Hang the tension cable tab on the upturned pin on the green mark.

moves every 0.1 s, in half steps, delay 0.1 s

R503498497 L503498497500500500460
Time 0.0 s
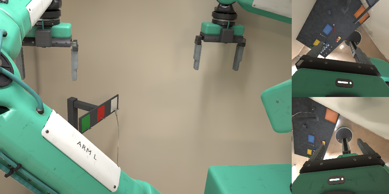C523 R552568460500600500599500515110e636533425 L443569420500600501599500515110e446540330

L510510492503498501460
L520530486507494502460
L535552479510492503460
L546572474513488501460
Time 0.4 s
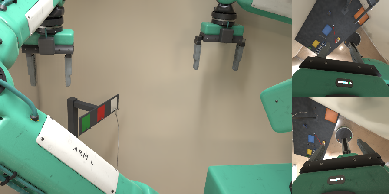C523 R552568460500600500599500515110e636533425 L446576418498600505598501519046e444543324

L552580479518484502478
L555584486520482503500e494526455
L557582498520480503500
L560578512522476502500
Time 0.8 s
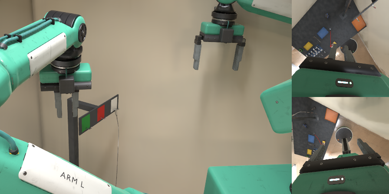C523 R551568460500600500599500516110e636534425 L457595415495598519595499532024e443549314

L561574526523474504500e494502507
L557564538523474504500e492494531
L553552551523474504500e494484551
L549542563525474504500e499474571
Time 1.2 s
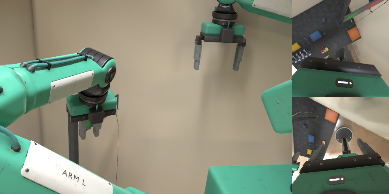C523 R552568460500600500599500515110e636534425 L469610424486593534587495550024e443547320

L544532571525472504500e500472592
L541524576523472504500e498478608
L540516583523472504500e501484617
L535508589522472507500e506490626
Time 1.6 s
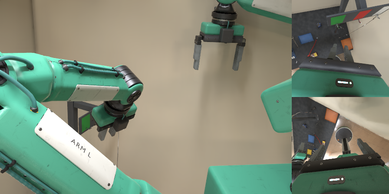C523 R552568460500600500599500515110e636533425 L478616441475586545574487566024e443541341

L532502591522470507500e510498631
L528498592522470507500e514506629
L525492589522470507500e516514624
L521490586520470508500e519522619
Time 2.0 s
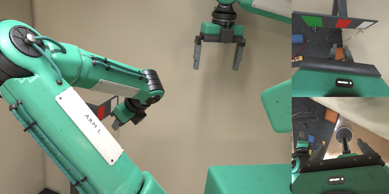C523 R552568460500600500599500515110e636533425 L484616461460577550559479578024e447541369

L518488577518472508500e521526607
L514490561515476507500e524522587
L512490544513482506500e521516563
L509492529510486505500e517512547
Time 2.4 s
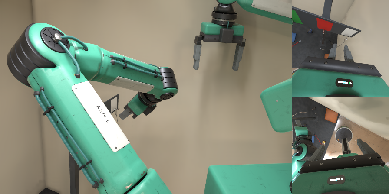C523 R552568460500600500599500515110e636533425 L487615475448570549544473585024e452546387

L506494515e511510530
L503496503503498501500e506506515
hold
hold
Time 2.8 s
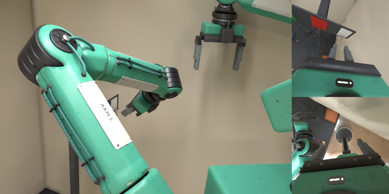C523 R552568460500600500599500515110e636533425 L488614477445568549541471586024e453547390

hold
L504498499
hold
L505496496
L505494496
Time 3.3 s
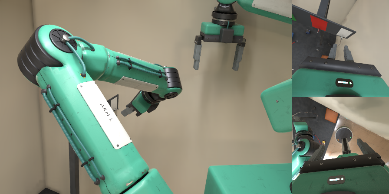C523 R552568460500600500599500515110e636533425 L488614477445568549542471586024e453547390

hold
hold
hold
L495508508e487522516
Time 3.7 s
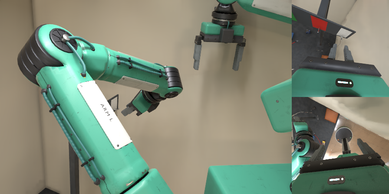C523 R552568460500600500599500515110e636533425 L488614477445568549542471586024e453546390

L485518516e472544523
R502500499 L474526521502500499500e466552523
L469524520e468550518
L475518514e478536510
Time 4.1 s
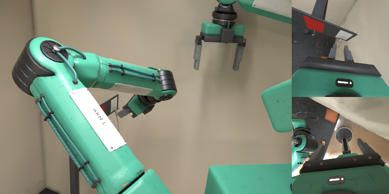C523 R552568460500600500599500515110e636533425 L483619482446567550541470586024e446556394

L485510506e489520506
L494504502
L500502500
L502500499
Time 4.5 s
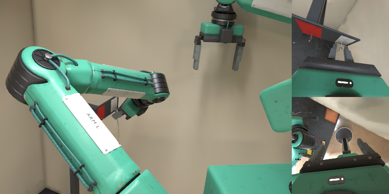C523 R552568460500600500599500515110e636533425 L480621484446567550542470586024e445559394

hold
hold
hold
hold
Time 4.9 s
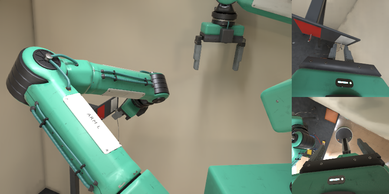C523 R551568460500600500599500515110e636533425 L480621484446567550542470586024e445559394

hold
L502496495
L504496494
hold
hold
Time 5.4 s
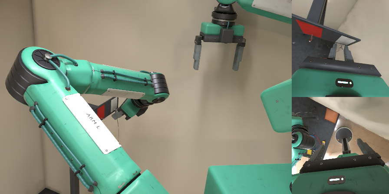C523 R552568460500600500599500515110e636533425 L480621483446567550542470586024e444559394

hold
L504498499500500500475
hold
L503498497
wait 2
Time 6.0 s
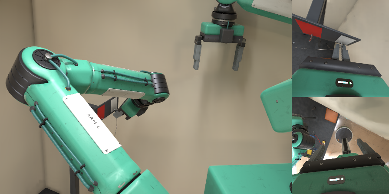C523 R552568460500600500599500515110e636533425 L480621483446567550542470586009e444559394

hold
hold
hold
hold
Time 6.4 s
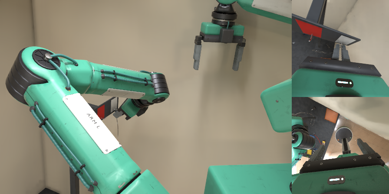C523 R552568460500600500599500515110e636533425 L480621483446567550542470586008e444559394

hold
hold
hold
hold
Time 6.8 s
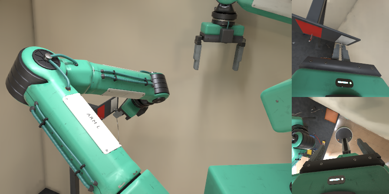C523 R552568460500600500599500515110e636533425 L480621483446567550542470586008e444559394

hold
hold
hold
hold
